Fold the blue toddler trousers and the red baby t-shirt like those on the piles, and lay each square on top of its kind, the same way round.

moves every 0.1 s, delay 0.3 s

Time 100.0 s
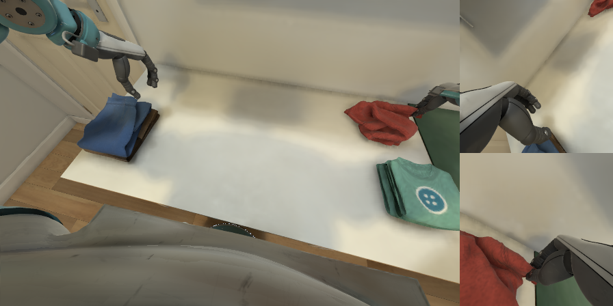C561 R657597345508599510558487581000t515537626i521551626m504550625e628539249 L442570338496600492456491411042t515481624i521425625m504424625e373530279 E512562

R490478498507496496500
R489477498508495495500
R488477498509495495500
R486477498509495495500
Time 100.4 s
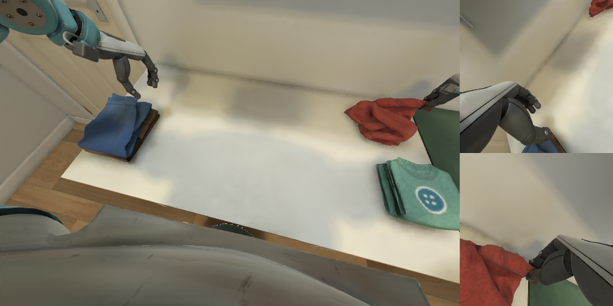C561 R654587345513597520551476583000t515537626i521551626m504550625e631537242 L442570338496600492456491411042t515481624i521425625m504424625e373529279 E512562

R485477498510495495500
R484476498511494495500
R483476498511494495500
R481476498511494495500
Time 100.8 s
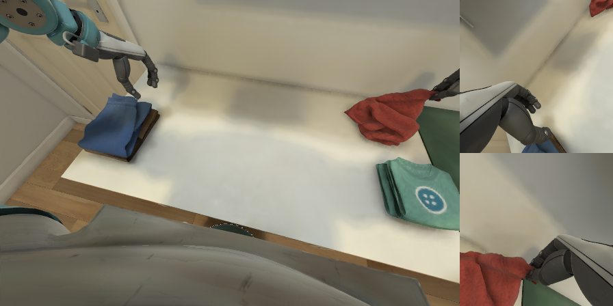C561 R649577344518593533543463582000t515537626i521551626m504550625e632536235 L442570338496600492456491411042t515481624i521425625m504424625e373529279 E512562

R480476498511494496500
R479476498510493496500
R477476499510493496500
R475476499510493497500
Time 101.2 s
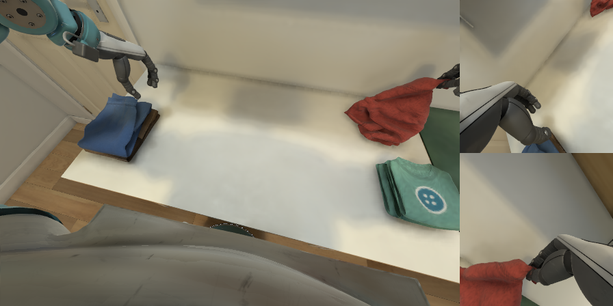C561 R642566344521585549533447578000t515537625i521551626m504550625e633536229 L442570338496600492456491411042t515481624i521425625m504424625e373529279 E512562

R473475499511493497500
R471475500511493497500
R469475501511493497500
R467476501510493498500
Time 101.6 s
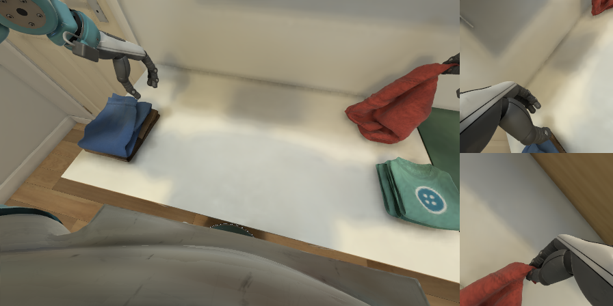C561 R632556344520575563522434572000t515538625i521551626m504550625e634536225 L442570338496600492456491411042t515481624i521425625m504424625e373529279 E512562

R465476501510492498500
R464477501510492498500e500497506
R463479501509492499500
R463479501508493499500
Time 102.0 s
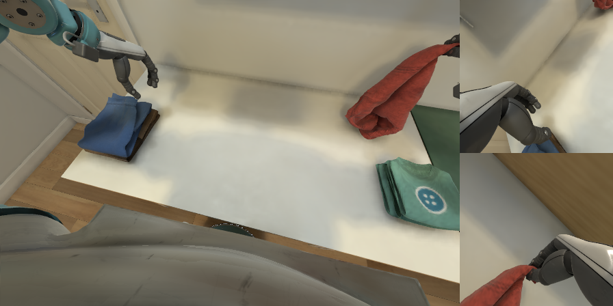C561 R619545344516563576513423562000t515538625i521551626m504550625e634536224 L442570338496600492456491411042t515481624i521425625m504424625e373529279 E512562

R463482501507493499500
R463484500507493500500
R464485499506493500500
R464486499505493500500
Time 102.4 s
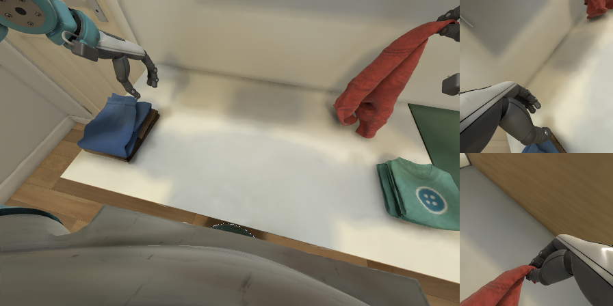C561 R603534345508552585504415552000t515538625i521551626m504550625e634535227 L442570338496600492456491411042t515481624i521425625m504424625e373529279 E512562

R464487498505493500500
R464488497505493500500
R465488497505493500500e496498517
R464489497504494500500
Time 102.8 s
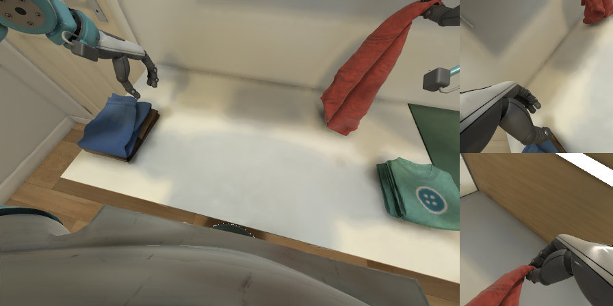C561 R587528344500545589499411545000t515538625i521551626m504550625e633536233 L442570338496600492456491411042t515481624i521425625m504424625e373529279 E512562

R465490497504494500500
R466491497503494501500
R467493497502495501500
R468494498502495500500
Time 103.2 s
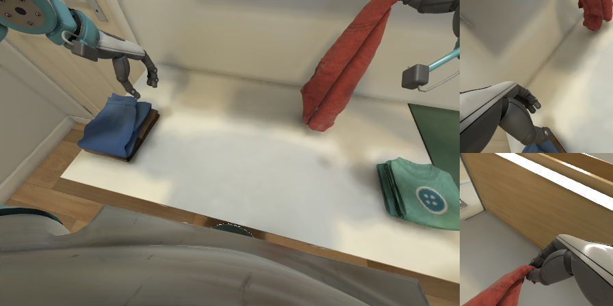C561 R574523343492539592496408539000t515538625i521551626m504550625e631536241 L442570338496600492456491411042t515481624i521425625m504424625e373529279 E512562

R469495499502495500500e491497521
R471496499501495500500
R472496500501496500500
R473497501500496500500
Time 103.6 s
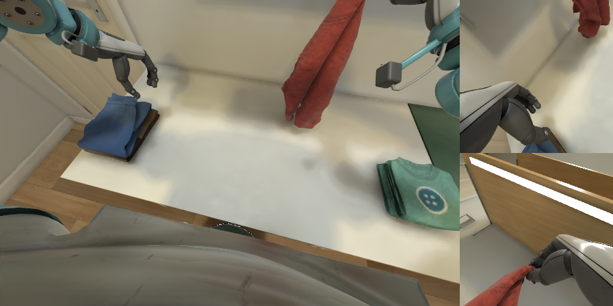C561 R557519342484535592493406535000t515538625i521551626m504550625e628536250 L442570338496600492456491411042t515481624i521425625m504424625e373529279 E512562

R474498502500496500500
R474498501500496500500
R475499501500497500500e489497518
R476499501500497500500
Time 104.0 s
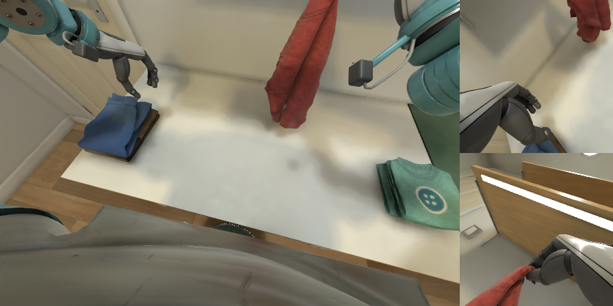C561 R545518342478534591491406533000t515538625i521551626m504550625e624536258 L442570338496600492456491411042t515481624i521425625m504424625e373529279 E512562

R477499502500497500500
R478499502500497500500
R479499502500497500500
R479499502500497500500
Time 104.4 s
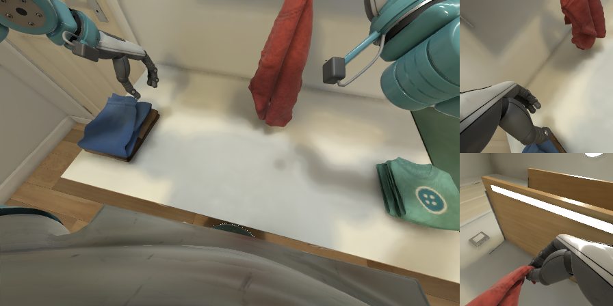C561 R534517342473534590490406533000t515538625i521551626m504550625e618535266 L442570338496600492456491411042t515481624i521425625m504424625e373529279 E512562

R479500502500497500500e487498514
R480500502e488497513
R488500502500498500500
R496499501
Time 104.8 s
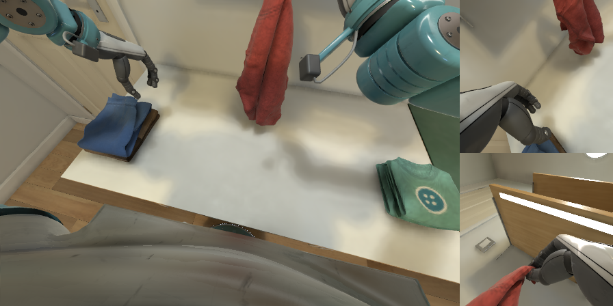C561 R525517343470535589488406533000t515538625i521551626m504550625e613535273 L442570338496600492456491411042t515481624i521425625m504424625e373529279 E512562

R500500500
hold
hold
hold
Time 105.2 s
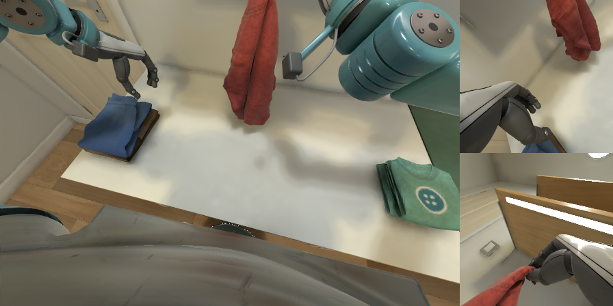C561 R519517344467535588487406533000t515538625i521551626m504550625e609535276 L442570338496600492456491411042t515481624i521425625m504424625e373529279 E512562

hold
hold
hold
hold
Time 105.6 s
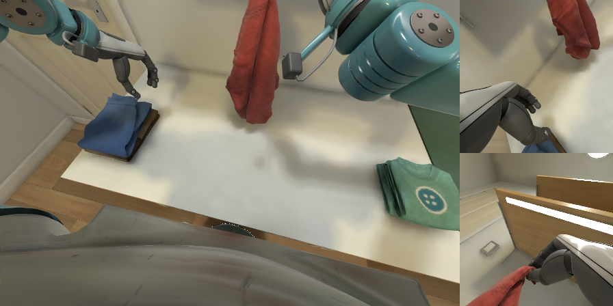C561 R519517344467535588487406532000t515538625i521551626m504550625e609535276 L442570338496600492456491411042t515481624i521425625m504424625e373529279 E512562

hold
hold
hold
hold
